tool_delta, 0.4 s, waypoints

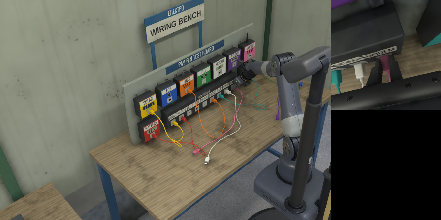R 307 1180 1814, -36 82 45, 77 -1 64, 17. Base. Camera 1242, -5 58 81, 100 8 0

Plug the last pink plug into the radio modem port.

R500500500500500500518 B500500500
